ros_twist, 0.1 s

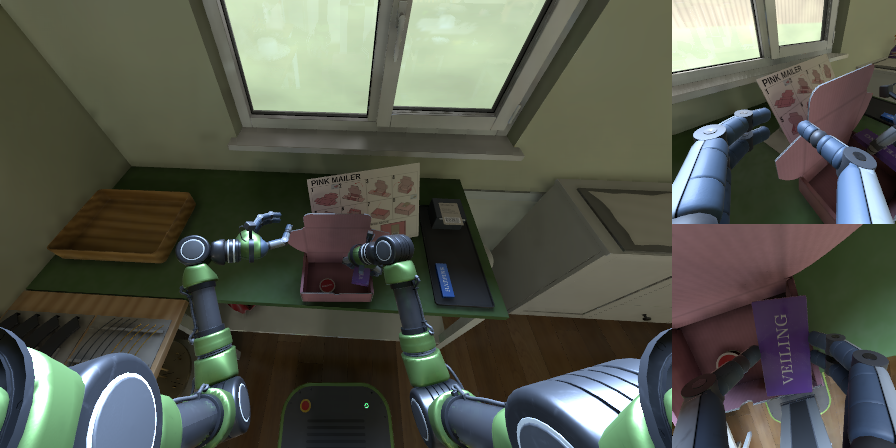R 502 -86 110, 22 -6 -97, -22 -98 1, 50, tips 0 -33 145, 12 34 147, -12 34 147. L 562 161 272, 79 -57 -20, -60 -78 -16, 29, tips 0 24 145, 12 -23 147, -12 -23 147. Base. Head 0 52. Camera 108 1 855, 61 0 -79, 0 -100 0

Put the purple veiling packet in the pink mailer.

right_twist: {linear: {x: 0.014, y: 0.135, z: -0.112}, angular: {x: 0.03, y: 0.11, z: 0.51}}
right_gripper: {position: 0.035}
right_thumb: {thumb_x: 0.000, thumb_y: 0.000, thumb_z: 0.000}
right_index: {index_x: 0.000, index_y: 0.000, index_z: 0.000}
right_middle: {middle_x: 0.000, middle_y: 0.000, middle_z: 0.000}
left_twist: {linear: {x: 0.000, y: 0.000, z: 0.000}, angular: {x: 0.00, y: 0.00, z: 0.00}}
left_gripper: {position: 0.030}
left_thumb: {thumb_x: 0.000, thumb_y: 0.000, thumb_z: 0.000}
left_index: {index_x: 0.000, index_y: 0.000, index_z: 0.000}
left_middle: {middle_x: 0.000, middle_y: 0.000, middle_z: 0.000}
cmd_vel: {linear: {x: 0.000, y: 0.000}, angular: {z: 0.00}}
head: {pan: 0.00, tilt: 0.00}
